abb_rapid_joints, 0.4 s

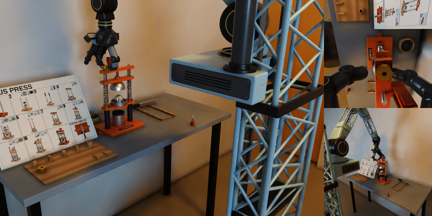R joints -18 32 -6 113 6 34 11, 646 135 303, 1 1 -100, 100 -7 1, 41, tips 0 -31 158, 30 125 157, 0 33 161, -30 125 157. Torso joints 617. Base. Camera -520 963 629, 66 -67 -34, -71 -71 1
MoveAbsJ [-17.5,32.4,-5.8,113.3,6.1,34.1,11.4], vmax, fine, tool0;
g_MoveTo 40.9;
Set_thumb [0.0,-31.1,157.8];
Set_index [30.3,124.7,156.9];
Set_middle [0.0,33.1,161.2];
Set_ring [-30.3,125.0,156.6];
Set_torso [616.8];
Set_base [0.0,0.0,0.0];

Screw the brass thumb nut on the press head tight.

MoveAbsJ [-15.6,33.7,-5.7,110.9,6.2,35.4,9.9], vmax, fine, tool0;
g_MoveTo 31.0;
Set_thumb [0.0,-31.0,157.9];
Set_index [30.3,124.6,157.4];
Set_middle [0.0,22.9,158.3];
Set_ring [-30.3,124.3,156.4];
